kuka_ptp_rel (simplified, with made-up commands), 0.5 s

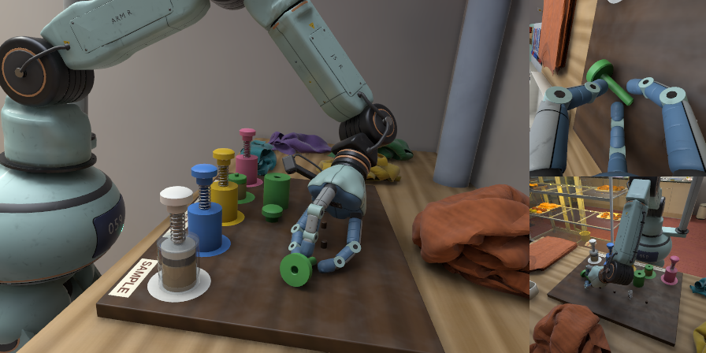R joints 8 51 83 -47 75 -38, 452 -249 40, -44 -67 -60, 32 51 -80, 28, tips 0 -22 146, 19 10 147, -19 10 146. Torso joints 294. Base. Camera 368 -687 297, 3 95 -31, 100 -2 4

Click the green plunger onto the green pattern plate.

PTP_REL {A1 0.01, A2 0.11, A3 -0.14, A4 0.00, A5 0.02, A6 -0.03}
GRIP(16.1)
SET_thumb({thumb_x 0.0, thumb_y 5.7, thumb_z -0.8})
SET_index({index_x -7.1, index_y -3.6, index_z -0.1})
SET_middle({middle_x 5.7, middle_y -3.5, middle_z -0.1})
